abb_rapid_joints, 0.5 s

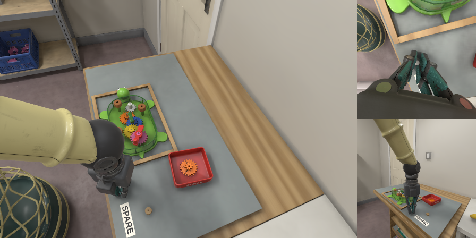R joints 155 12 -7 115 -13 -39 127, 649 -350 37, 1 0 -100, 79 -62 1, 10. Torso joints 462. Camera 668 -559 594, 32 49 -81, 88 -48 6
MoveAbsJ [155.5,11.8,-6.8,115.2,-12.5,-39.0,126.6], vmax, fine, tool0;
g_MoveTo 10.3;
Set_torso [462.0];

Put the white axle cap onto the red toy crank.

MoveAbsJ [158.6,11.1,-6.3,113.5,-11.5,-43.8,126.3], vmax, fine, tool0;
g_MoveTo 0.3;
